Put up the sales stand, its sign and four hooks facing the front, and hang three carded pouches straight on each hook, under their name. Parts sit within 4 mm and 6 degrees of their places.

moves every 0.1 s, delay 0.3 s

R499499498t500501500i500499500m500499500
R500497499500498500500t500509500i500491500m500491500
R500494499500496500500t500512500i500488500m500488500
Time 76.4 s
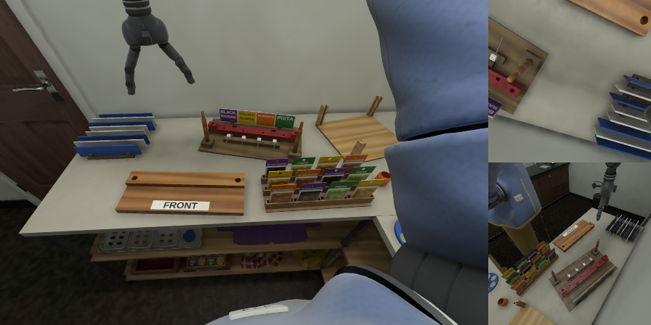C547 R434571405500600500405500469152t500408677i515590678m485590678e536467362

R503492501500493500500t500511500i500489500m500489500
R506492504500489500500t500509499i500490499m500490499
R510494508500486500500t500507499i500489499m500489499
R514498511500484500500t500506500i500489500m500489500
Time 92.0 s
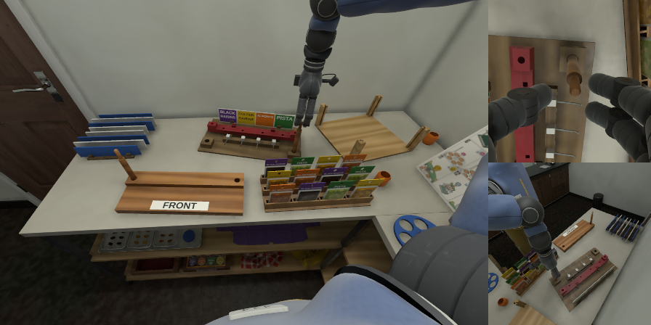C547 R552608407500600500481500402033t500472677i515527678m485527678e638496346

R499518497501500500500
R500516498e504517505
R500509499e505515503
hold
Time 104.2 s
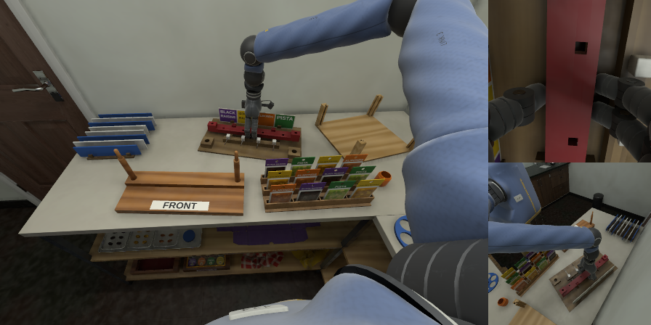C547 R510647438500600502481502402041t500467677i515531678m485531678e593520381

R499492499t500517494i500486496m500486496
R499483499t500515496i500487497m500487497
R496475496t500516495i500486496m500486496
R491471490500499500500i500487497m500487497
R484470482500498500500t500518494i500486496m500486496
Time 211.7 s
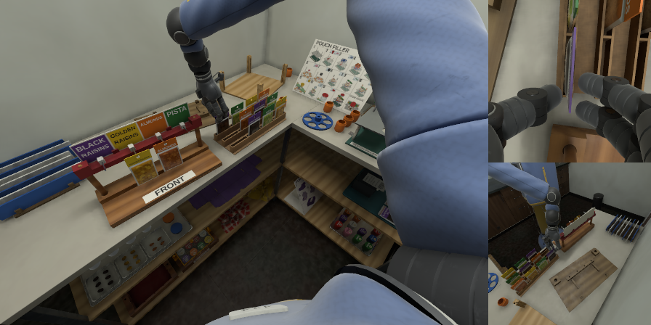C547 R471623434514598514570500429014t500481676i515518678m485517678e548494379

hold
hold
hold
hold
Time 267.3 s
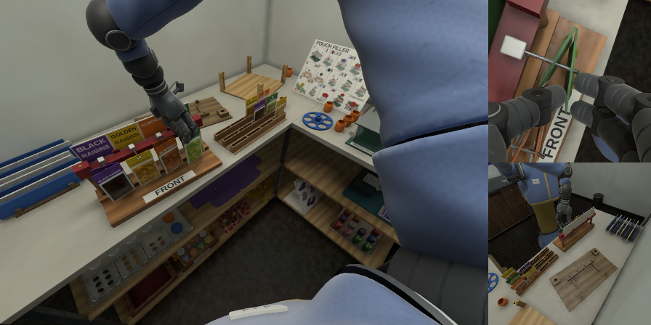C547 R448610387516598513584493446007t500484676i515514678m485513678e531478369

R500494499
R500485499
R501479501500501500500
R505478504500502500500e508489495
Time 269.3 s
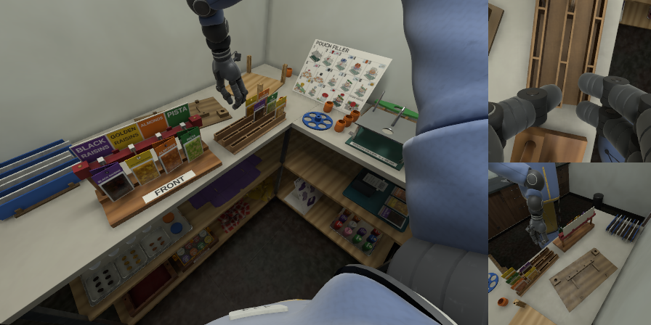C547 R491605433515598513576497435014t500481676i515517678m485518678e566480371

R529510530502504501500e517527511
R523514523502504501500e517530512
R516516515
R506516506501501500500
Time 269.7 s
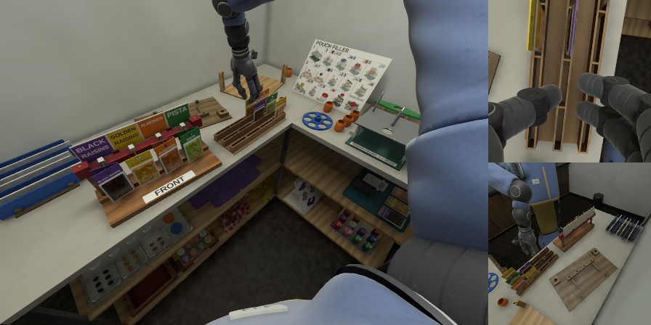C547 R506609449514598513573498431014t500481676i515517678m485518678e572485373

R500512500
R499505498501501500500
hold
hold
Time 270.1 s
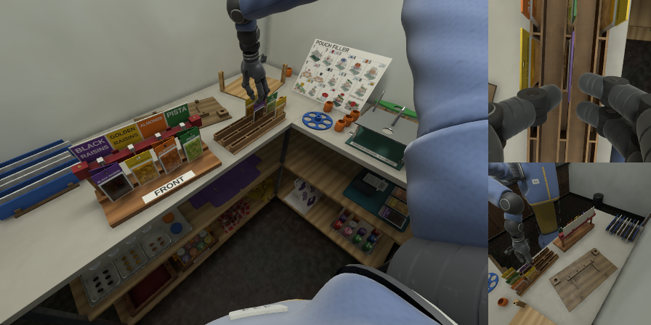C547 R513616457514598513570500429014t500481676i515517678m485518678e577494376

hold
R499503499
R500508499
R500510499
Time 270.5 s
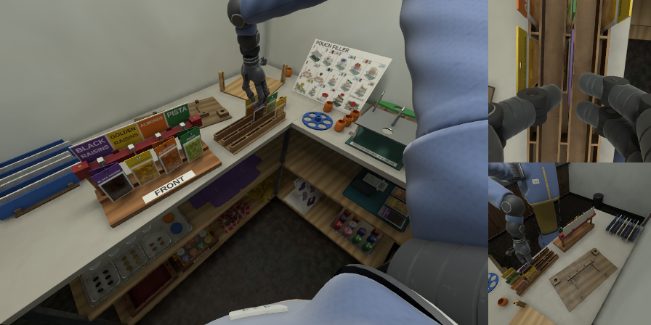C547 R513618457514598514569500428014t500481676i515517678m485518678e578495377

R500509499
R500505499
R500500498501500500500
R499498498
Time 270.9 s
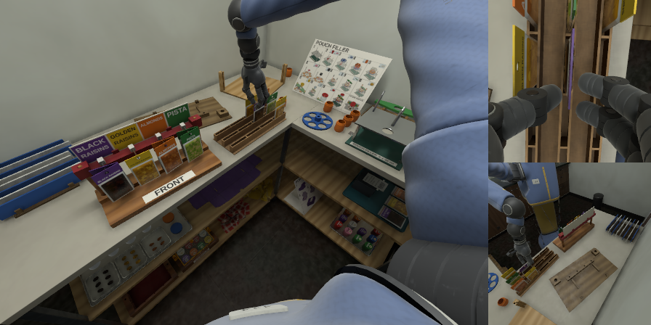C547 R514621457514598514569500428014t500481676i515517678m485518678e578497377

hold
Rt500504500i500496500m500495500
Rt500505500i500495500
Ri500495500m500495500
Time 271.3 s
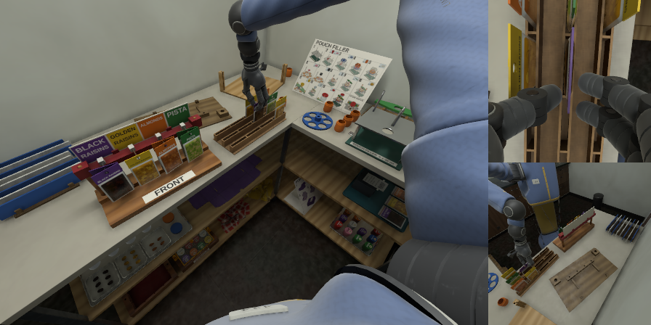C547 R514623457514598514569501428014t500481676i515517678m485518678e578498378

Rt500505500i500495500m500494500
Rt500505500i500495500m500495500
Rt500505500i500495500m500494500
R500496499t500501500i500499500m500499500
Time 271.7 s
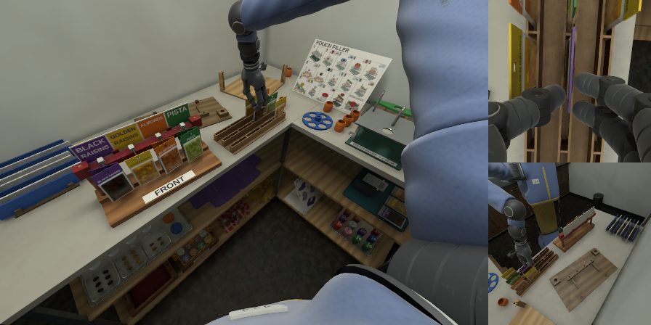C547 R514623457514598514569501428006t500485676i515513678m485513678e578498378

R500488499t500503498i500498498m500497498
R499480499t500507496i500495497m500495497
R499474498t500508496i500494497m500493497
R498473496
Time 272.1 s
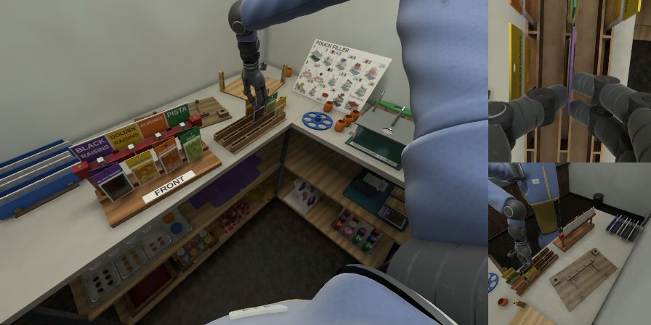C547 R514622457514598514569501428000t500488677i515510679m485510679e578498378

R492473490500498499500t500508497i500494498e494487495
R484477481e492486495
R476481469500498500500e493487495
R471485461500498500500
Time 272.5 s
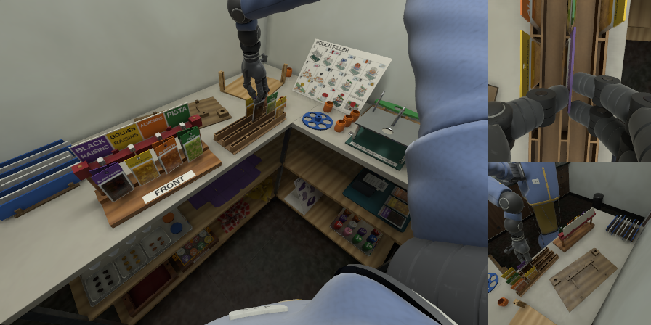C547 R514613457514598515569501428000t500489676i515510678m485509678e579493375

R469489458499498500500
R467492456499498500500
R466495455
R466496455499499499500e483494500
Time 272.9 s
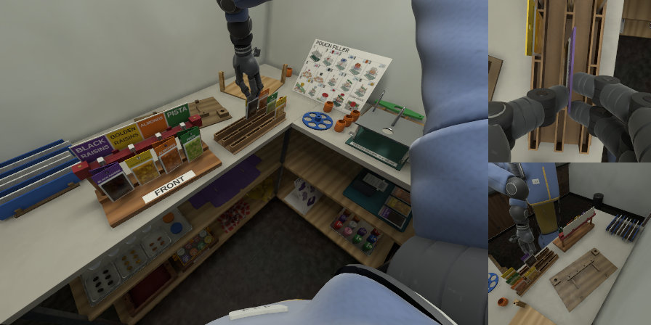C547 R504605445514598516572501430000t500489676i515510678m485509678e577486372

R468497456499498500500e481494500
R467498456499498500500e480495500
R468499456e479498501
R466500455499499500500e477499501
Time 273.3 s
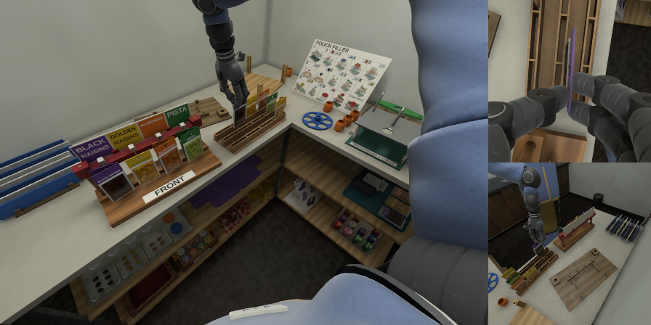C547 R490603426514598515573500432000t500489676i515510678m485509678e571482371

R466500456e475499501
R466500456500499500500e469489494
R466501456500498500500e465482489
R467501456e466488492
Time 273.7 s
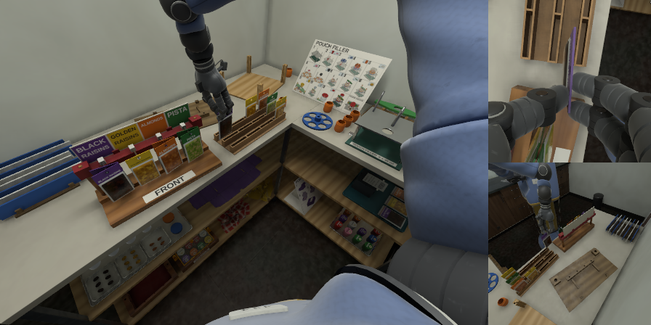C547 R475603407514598516575500434000t500489676i515510678m485509678e562479371

R467501457499499500500e468497497
R466502458e468501498
R465503458499498500500e466502497
R465503458e464503496
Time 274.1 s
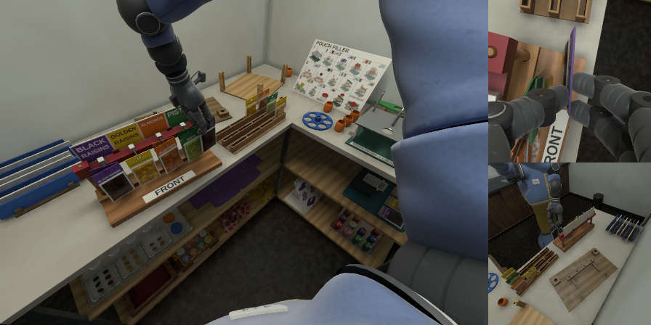C547 R461604389514598516576500435000t500489676i515510678m485509678e546473368

R464502458e463503495
R464503458499499500500e462503493
R463503459499498500500
R463503460
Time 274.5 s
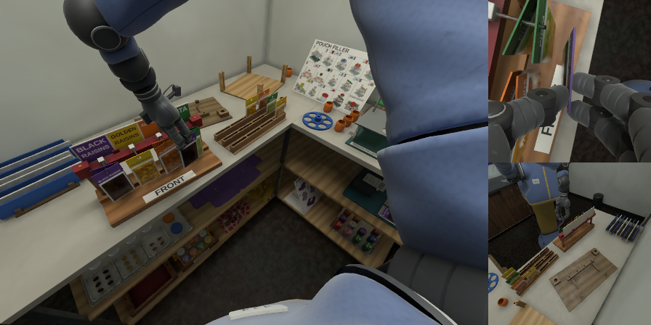C547 R445605371514598516578499437000t500489676i515510678m485509678e530472365

R462503461500499501500
R460504462500498501500
R458504464500498500500e456506483
R457504468500498500500e456506481
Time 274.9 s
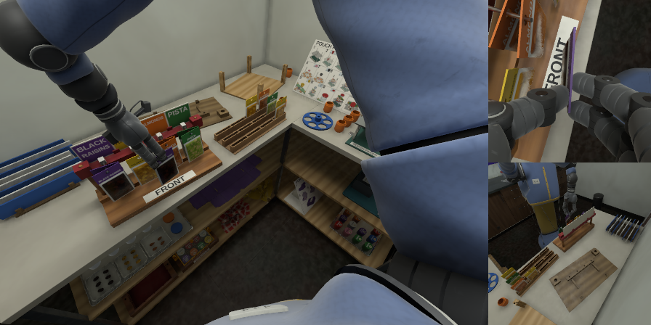C547 R430607353514598516579499439000t500489676i515510678m485509678e512474361

R459503476500498500500e462508484
R463502486499497500500e469509487
R472501498e480507491
R482500506500499501500
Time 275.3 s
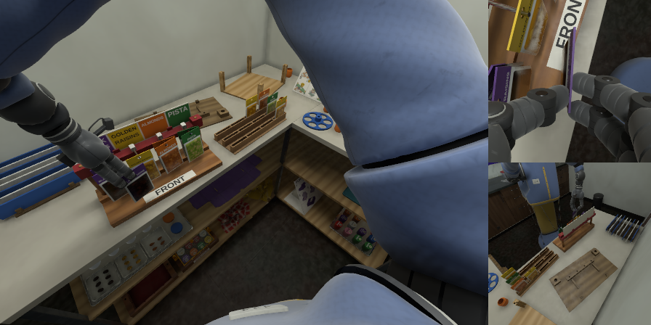C547 R411609338513598516581499441000t500489676i515510678m485509678e492476354

R492499505
hold
hold
hold
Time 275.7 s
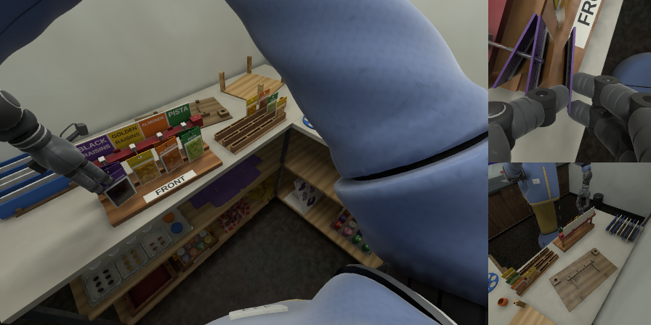C547 R399610337514598516582498443000t500489676i515510678m485509678e482478349

hold
R501499500
hold
R501499499
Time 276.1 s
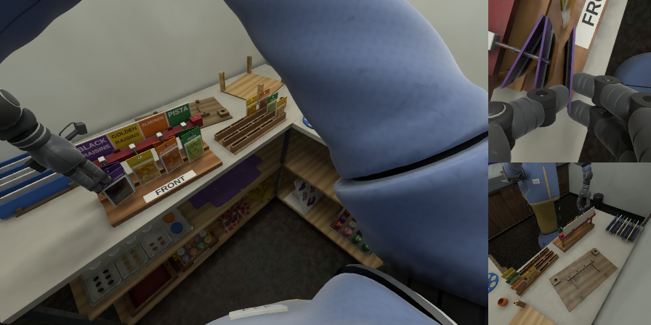C547 R398610337513598516582499443000t500489676i515510678m485509678e482479349

hold
hold
hold
R498499501500499498500
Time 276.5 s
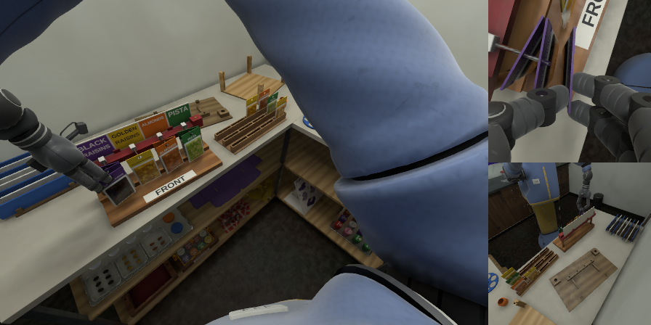C547 R398610337513598516582499443000t500489676i515510678m485509678e482479349

R495499503500499497500
R494498504500499497500
R494498505500499497500
R495499504
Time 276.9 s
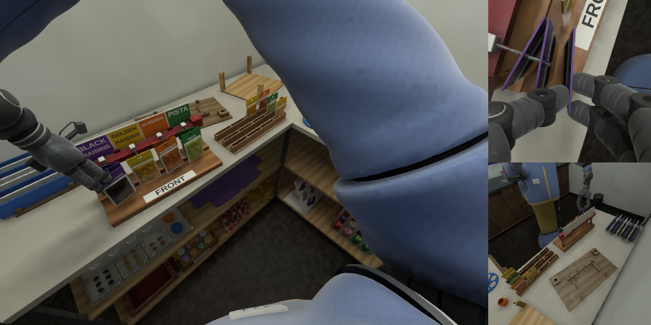C547 R398610338514598516583497444000t500489676i515510678m485509678e481479348

R496499504500500499500
R497499504
R496499504
R496499503
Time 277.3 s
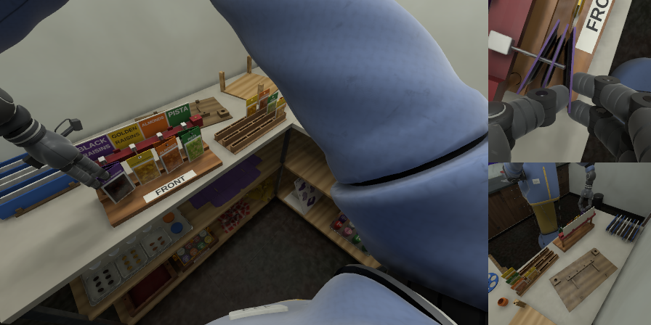C547 R395610340517597515583494445000t500489676i515510678m485509678e478479346

R497500502
hold
hold
hold
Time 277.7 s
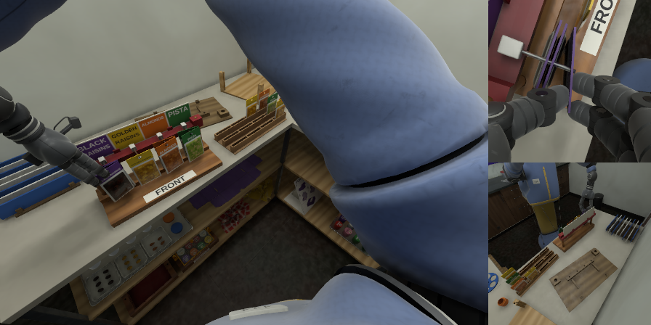C547 R394610342518597515583493445000t500489676i515510678m485509678e476480345

R500499499500500500500t500504499i500497499m500497499
Rt500499500i500499500m500499500
Rt500498500i500502500m500502500
Rt500497500i500503500m500503500
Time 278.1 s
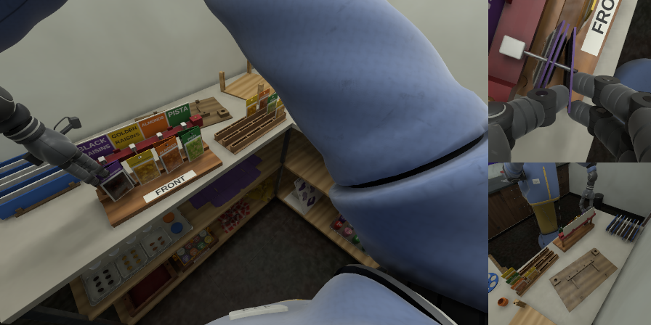C547 R393610342518597515583494445000t500489676i515510678m485509678e476480345

Rt500497500i500504500m500504500
Rt500494500i500506500m500507500
hold
hold
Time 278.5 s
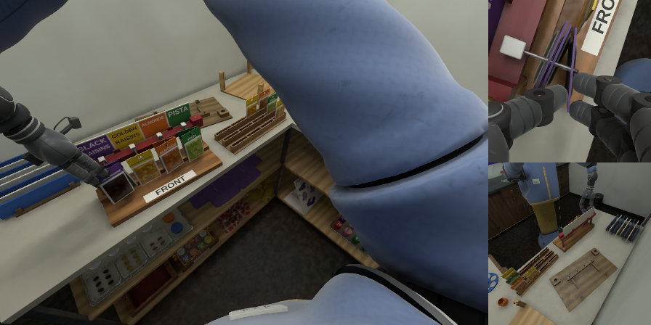C547 R393610342518597515583493445003t500487677i515512678m485511678e476480345

hold
hold
R501493499
R500484499
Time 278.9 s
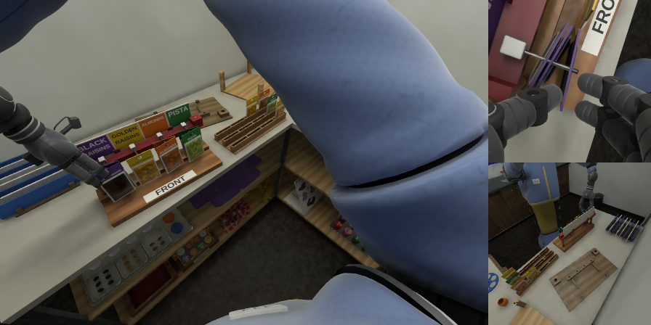C547 R393610342518597515583493445013t500481677i515517678m485517678e476480345

R504477502
R510475506500502500500e513476491
R520477514500503501500e521471492
R531482523500502501500e532479506
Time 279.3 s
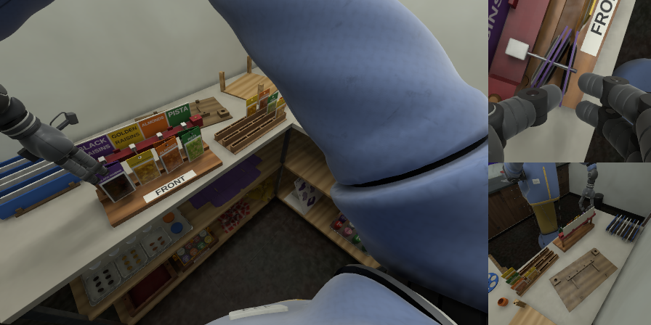C547 R394606343518597515583494445014t500481677i515517678m485517678e477478344

R539488530500502501500
R542492534500502500500
R543495535500502500500
R542496535
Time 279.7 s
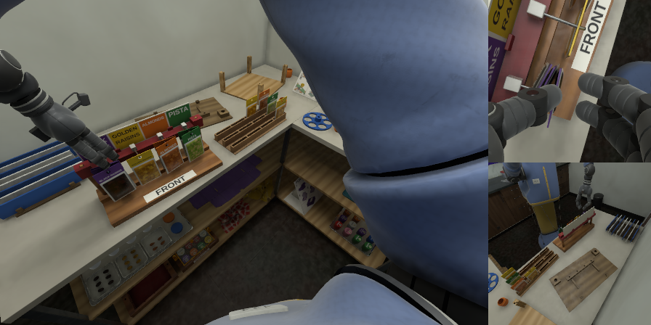C547 R404598351517597515581495442014t500481677i515517678m485517678e487468344

R541497534501502500500e538496515
R540498535e537497513
R539499536500501500500e536500513
R539499537500502500500e535501512
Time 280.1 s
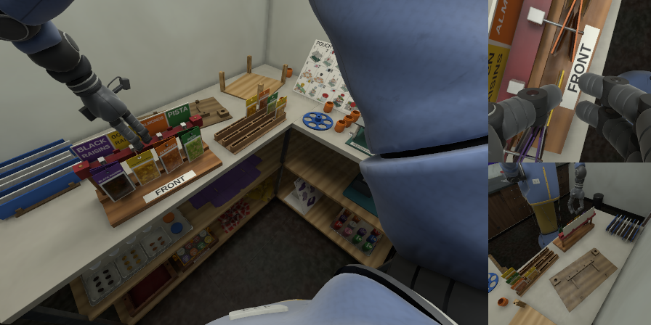C547 R423596366516598515580495440014t500481677i515517678m485517678e506465352

R539500537e535505514
R539500538501501500500e536511517
R538501539501502500500
R536502539
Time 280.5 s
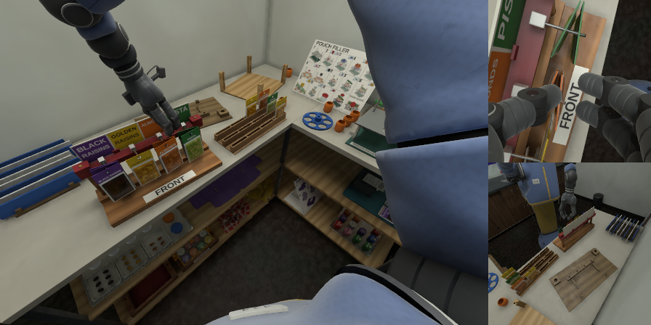C547 R440596383516598514578496438014t500481677i515517678m485517678e523464357

R535502539501501500500
R535502539501501500500
R535502540501502500500e524507507
R534503541e521507506
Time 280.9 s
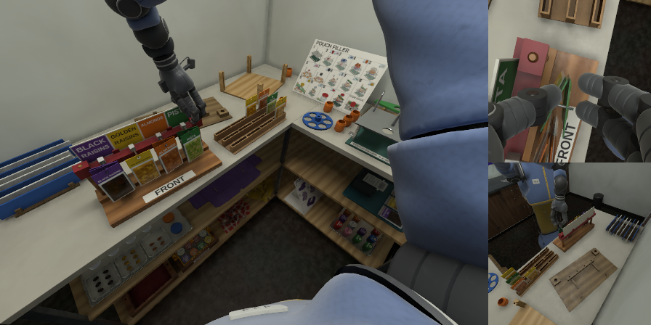C547 R457597400516598514577496436014t500481677i515517678m485517678e539467363

R533504542501501500500e519509507
R532505542501501500500e517512508
R531505543501502500500e518518512
R530506543501502500500e517521513
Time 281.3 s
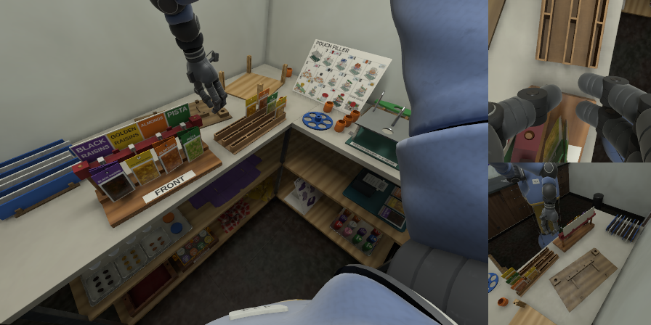C547 R473599419516598514576497435014t500481677i515517678m485517678e550470366

R530508544501502500500e514521513
R528508544e514529516
R526510544501502501500e510531517
R525514544501502501500
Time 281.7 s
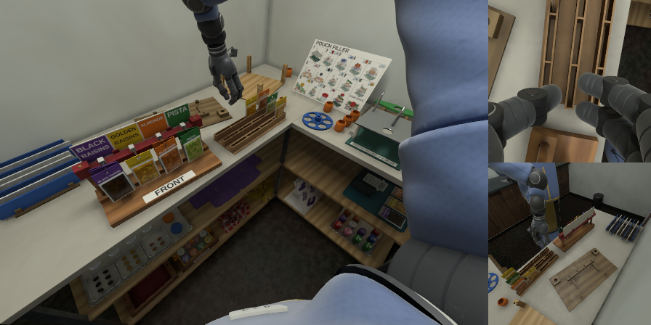C547 R487602438515598513574497433014t500481677i515517678m485517678e558477370

R521515541502502501500
R516518534502502500500e499531515
R510519523501502500500e501533515
R504519511
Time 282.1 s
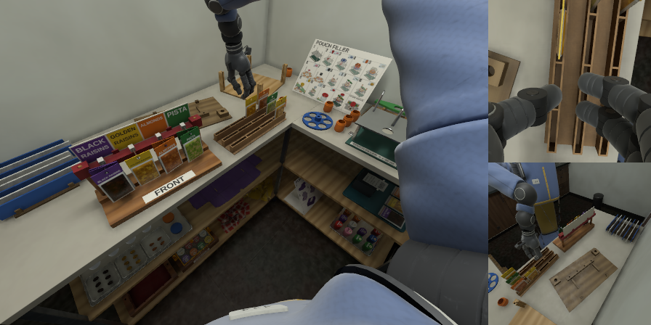C547 R500608458514598513572498430014t500481677i515517678m485517678e563487375

R501513503501501500500
R499505498
hold
hold
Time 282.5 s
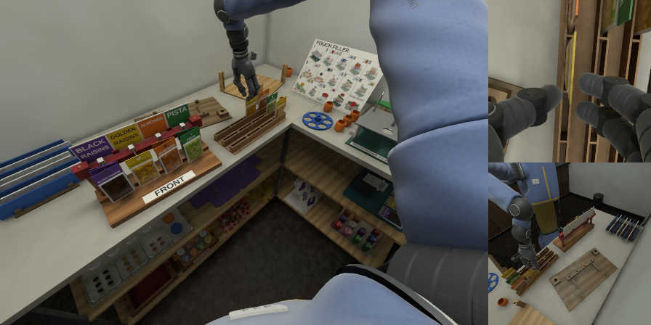C547 R504617467514598512570499429014t500481677i515517678m485517678e563498380

hold
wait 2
R498498498
hold
hold
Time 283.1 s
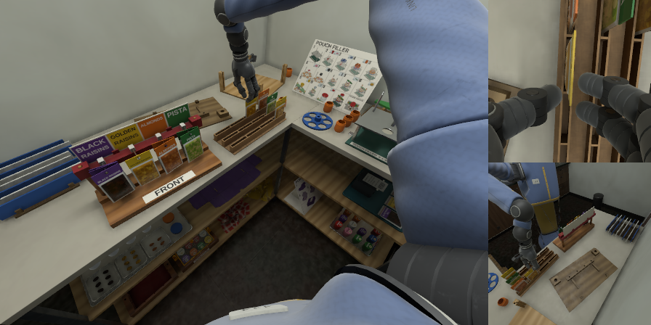C547 R504618467514598513570499428014t500481677i515517678m485517678e564499380

R499498499
hold
R500499499
R501503498501500500500
R502508498
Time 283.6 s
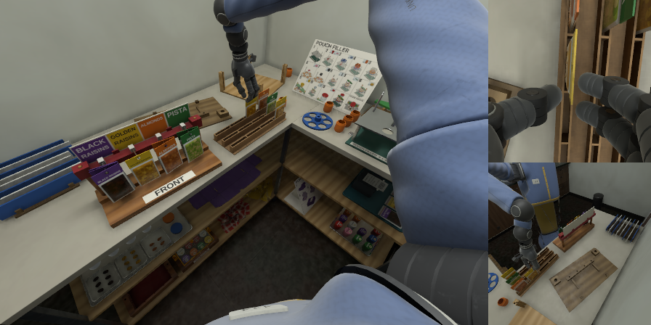C547 R503618467514598513570499428014t500481677i515517678m485517678e563499380

R501510499
R500509499
R500505498
hold
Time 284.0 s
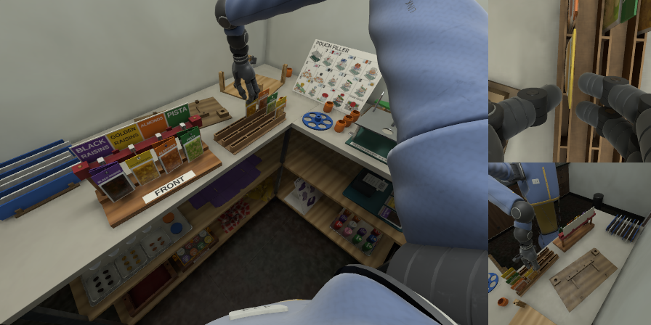C547 R504621467514598514570500428014t500481677i515517678m485517678e564500381

hold
R499498499
Rt500504500i500496500m500495500
Rt500505500i500495500
